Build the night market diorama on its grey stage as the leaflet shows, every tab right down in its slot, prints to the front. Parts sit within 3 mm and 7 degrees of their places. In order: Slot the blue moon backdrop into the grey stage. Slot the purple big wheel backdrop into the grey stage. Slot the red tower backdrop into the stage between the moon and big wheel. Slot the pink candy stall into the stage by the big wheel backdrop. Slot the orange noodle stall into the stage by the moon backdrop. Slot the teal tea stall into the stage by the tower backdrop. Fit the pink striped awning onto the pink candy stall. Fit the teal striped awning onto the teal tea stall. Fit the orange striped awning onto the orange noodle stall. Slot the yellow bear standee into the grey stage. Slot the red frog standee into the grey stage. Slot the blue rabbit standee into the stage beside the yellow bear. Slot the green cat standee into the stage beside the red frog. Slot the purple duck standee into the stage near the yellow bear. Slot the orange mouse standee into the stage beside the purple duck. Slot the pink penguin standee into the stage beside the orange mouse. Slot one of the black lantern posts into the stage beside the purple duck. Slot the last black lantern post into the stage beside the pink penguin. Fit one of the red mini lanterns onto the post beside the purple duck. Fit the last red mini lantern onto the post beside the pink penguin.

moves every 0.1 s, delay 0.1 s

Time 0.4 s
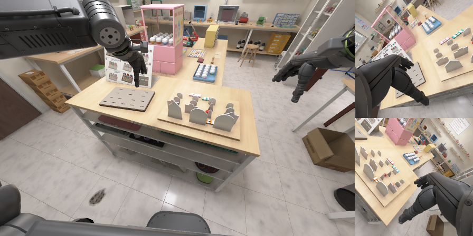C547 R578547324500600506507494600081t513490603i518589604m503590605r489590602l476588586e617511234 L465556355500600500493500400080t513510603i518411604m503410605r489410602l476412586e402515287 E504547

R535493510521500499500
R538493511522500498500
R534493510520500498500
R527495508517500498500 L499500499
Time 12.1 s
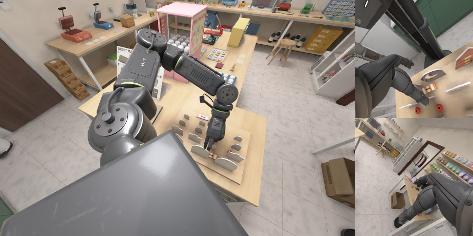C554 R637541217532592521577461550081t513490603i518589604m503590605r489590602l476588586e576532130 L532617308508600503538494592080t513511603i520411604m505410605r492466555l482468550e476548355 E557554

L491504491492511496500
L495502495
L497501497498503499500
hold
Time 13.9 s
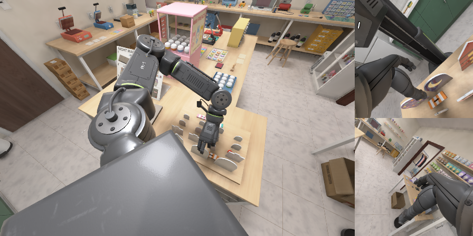C554 R637541217532592521577461550081t513490603i518589604m503590605r489590602l476588586e576532130 L529620304513599492549500587057t513496605i520428606m505425605r492466555l482468550e475551355 E557554

L497508501t500488500i500509500m500512500
L497508500i500503499m500503499
L497508500500499500500t500501500i500502500m500501500
L497508500t500498500i500501500m500502500
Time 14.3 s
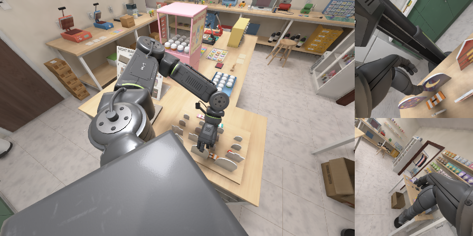C554 R637541217532592521577461550081t513490603i518589604m503590605r489590602l476588586e576532130 L528623304513599492548500588034t513484605i520438605m505436605r492466555l482468550e474552355 E557554

L497507501t500492498i500505499m500505499
L497505501t501479495i499510498m500510497r500500498l500499498
Lt500499500i500501500m500501500r499500500l500499500
Li501497501r500500501l500500501
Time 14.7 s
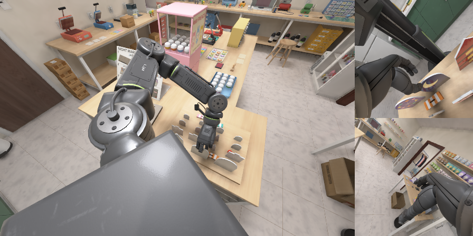C554 R637541217532592521577461550081t513490603i518589604m503590605r489590602l476588586e576532130 L527625305513599493548500588016t513472602i519445604m505443603r492466554l482467549e474553355 E557554

Lm500496502r500500501l500500501
L499500499t500505501
Li500499500
hold
hold
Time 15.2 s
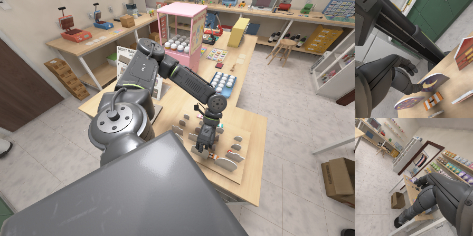C554 R637541217532592521577461550081t513490603i518589604m503590605r489590602l476588586e576532130 L527626305513599493548500588030t513482605i520440605m505439605r492466555l482467550e474553355 E557554

L499505500t500494500i500505500m500505500e505498500
L499511499e506501500
L499519499i500505500m500505500
L499525500t500495500i500505500m500505500
L499526500i500505500m500505500
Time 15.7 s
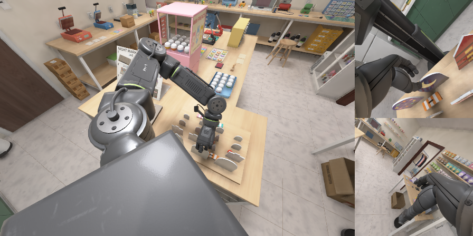C554 R637541217532592521577461550081t513490603i518589604m503590605r489590602l476588586e576531130 L527629305513599493548500588019t513476605i520445605m505444605r492466555l482467550e476554355 E557554

L499523500t500496500i500505500m500505500
L499516500t500495500i500505500m500505500
L499509500t500495500i500505500m500505500
L499504500t500495500i500505500m500505500
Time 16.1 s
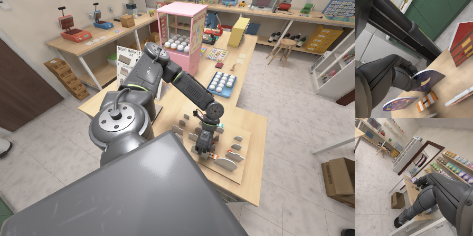C554 R637541217532592521577461550081t513490603i518589604m503590605r489590602l476588586e575531130 L527636305513599492548500588008t513471605i520451605m505451605r492466555l482467550e478557355 E557554

Lt500495500i500506500m500506500
L499498499t500495500i500505500m500505500
L499496499t500496499i499502499m500501499
L499493500t500492497i498502498m499502498r500500498l500500498
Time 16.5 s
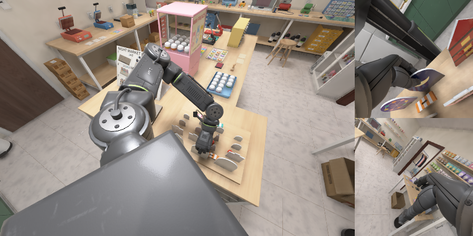C554 R637541217532592521577461550081t513490603i518589604m503590605r489590602l476588586e576531130 L527637305513599493548500588001t513469606i521455606m506455606r492466555l482467550e478557355 E557554

L499490500i498502498
L499486500t501489497i500504499m500506499r500500497
L499483499m500505499l501500498
L499482499
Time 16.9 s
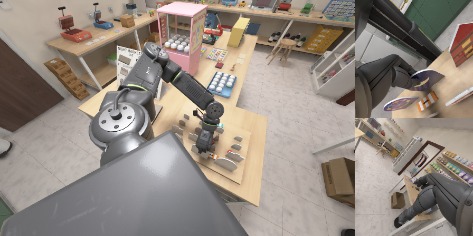C554 R637541217532592521577461550081t513490603i518589604m503590605r489590602l476588586e575531130 L527633305513599493548500588000t512469605i520457606m506455606r492466553l482467548e476556355 E557554

L499484500r500500498l501499498e496491501
L499487500
L499491500
L499494500
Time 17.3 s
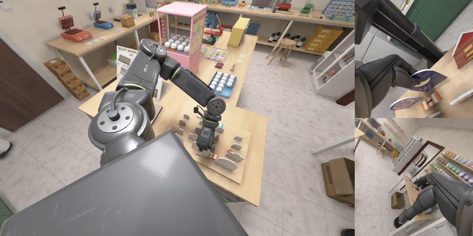C554 R637541217532592521577461550081t513490603i518589604m503590605r489590602l476588586e575531130 L527628305513599493548500588000t512468605i521457606m505455606r492466551l482466546e475553355 E557554

Lm500505497r500499499l500500499
L499498500
hold
hold
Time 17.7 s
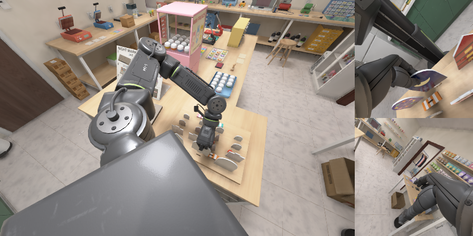C554 R637541217532592521577461550081t513490603i518589604m503590605r489590602l476588586e575531130 L527627305513599493548500588000t513468605i521457606m506455606r492465550l482466545e475553355 E557554

L499499499
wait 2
L499490500500497500500
L499479500500494500500t502489497
L499463500500490500500
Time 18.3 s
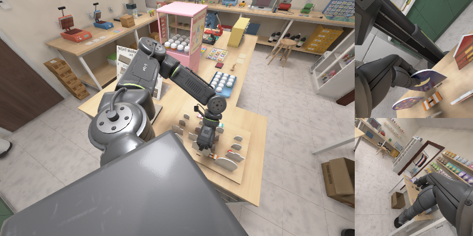C554 R637541217532592521577461550081t513490603i518589604m503590605r489590602l476588586e575531130 L527626305513599493546500589000t513468605i521457606m506455606r492465550l482466545e473552355 E557554

L498451500500486500500
L495440502500482500500e465481496
L490437506500479500500
L482445514499473500500
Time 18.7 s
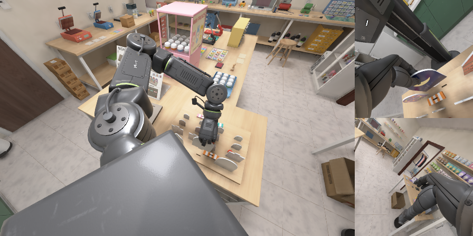C554 R637541217532592521577461550081t513490603i518589604m503590605r489590602l476588586e575531130 L527610305514599496532500595000t513468606i521456606m506455606r492465550l482466545e462547354 E557554

L473458521499468500500
L466473528499464500500
L461486532499461500500
L458496535499459500500
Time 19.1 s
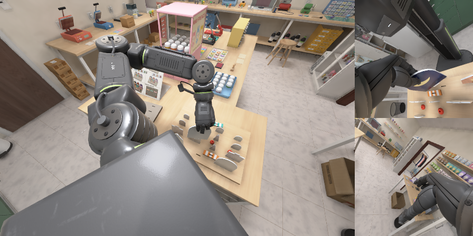C554 R637541217532592521577461550081t513490603i518589604m503590605r489590602l476588586e576532130 L519597312516599500497500600000t513468606i521456606m506455606r492465550l482466545e438552346 E557554

L457503536499458500500
L457507536499457500500e435515440
L456509537499457500500e443509437
L455510538500457501500t503489496i498505498e450505436
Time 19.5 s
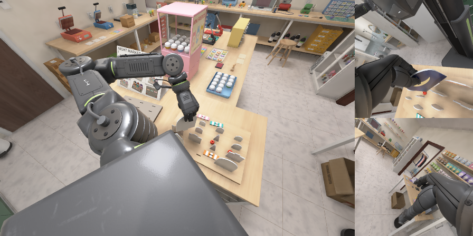C554 R637541217532592521577461550081t513490603i518589604m503590605r489590602l476588586e576531130 L506598324515599506452502588000t513468606i521456606m506455606r492465550l482466545e416559328 E557554

L454510539500457501500e460506438
L453510540500457501500e467506440
L452511542501457500500
L450511543501457500500
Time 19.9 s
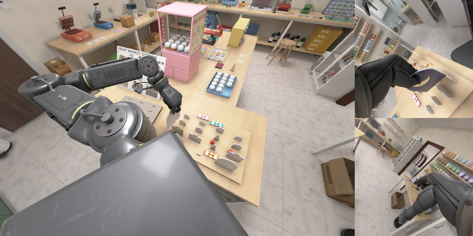C554 R637541217532592521577461550081t513490603i518589604m503590605r489590602l476588586e576531130 L492601337511599511417503556000t514468605i521456606m506455606r492465550l482466545e405561309 E557554

L449512544501457500500
L448512545501457500500e489501461
L446512547501457500500e493501469
L444513550501457500500e495501476
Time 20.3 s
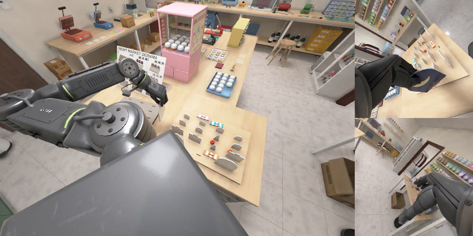C554 R637541217532592521577461550081t513490603i518589604m503590605r489590602l476588586e576531130 L476605352505599515401503512000t514468605i521455606m506455606r492465550l482466545e401561295 E557554

L441514552501457500500e497499484
L438514554501458500500e498500490
L436514556501458500500
L435515557502459500500t501490497
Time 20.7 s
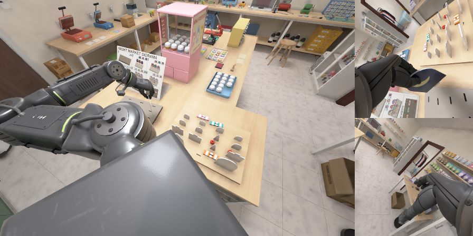C554 R637541217532592521577461550081t513490603i518589604m503590605r489590602l476588586e576531130 L457609369498599516406504465000t514468605i521455606m506456606r492465550l482466545e400561292 E557554

L435515558502460501500
L435515558502462501500e504499519
L434515558502464501500e507503527
L435515558502465501500
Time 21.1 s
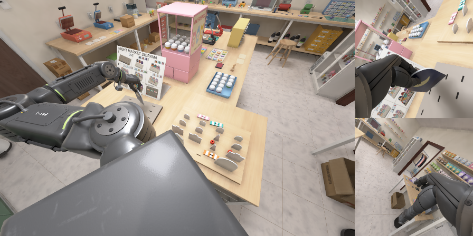C554 R637541217532592521577461550081t513490603i518589604m503590605r489590602l476588586e576531130 L437614387492599514430505429000t514468605i521456606m506456606r492465550l482466545e401561297 E557554

L436516557502467501500
L443521551502471502500
L452527543502476502500
L466529530502482502500
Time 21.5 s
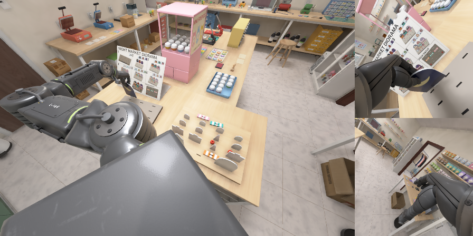C554 R637541217532592521577461550081t513490603i518589604m503590605r489590602l476588586e576531130 L417620405488599511458505409000t514468605i521456606m506456606r492465550l482466545e406563309 E557554

L479528518502488502500
L489522509
L494516503
L497510501500498501500
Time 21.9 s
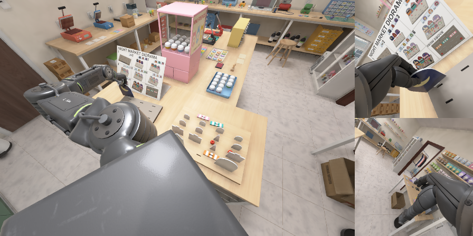C554 R637541217532592521577461550081t513490603i518589604m503590605r489590602l476588586e576531130 L410629411486598511470506405000t514468605i521456606m506456606r492465550l482466545e408566314 E557554

hold
L500502499
hold
hold
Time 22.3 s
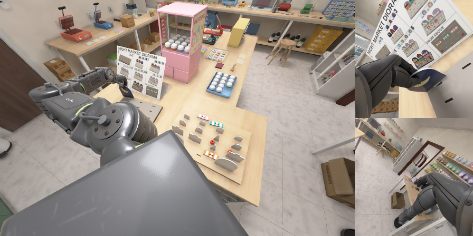C554 R637541217532592521577461550081t513490603i518589604m503590605r489590602l476588586e576531130 L410631411485598510472505404000t514468605i521456606m506456606r492465550l482466545e409566314 E557554

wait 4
L501499499
hold
hold
hold
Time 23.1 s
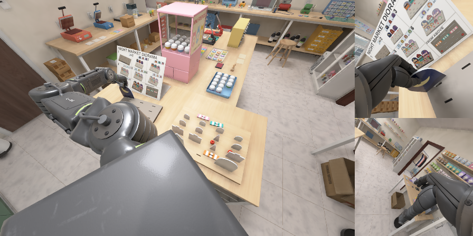C554 R637541217532592521577461550081t513490603i518589604m503590605r489590602l476588586e576531130 L410631411485598510472505404000t514468605i521456606m506456606r492465550l482466545e409566314 E557554

L501500499500503500500
L501501499500506501500
L502501499499508501500
L502501500499508501500
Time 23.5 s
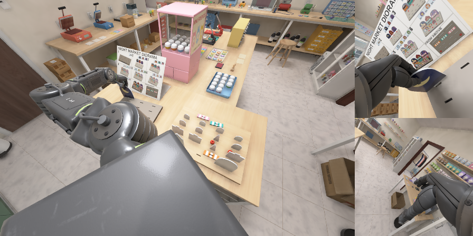C554 R637541217532592521577461550081t513490603i518589604m503590605r489590602l476588586e576531130 L410632411485598511468505405000t514468605i521456606m506456606r492465550l482466545e409566314 E557554

hold
L501500500500503500500
hold
hold
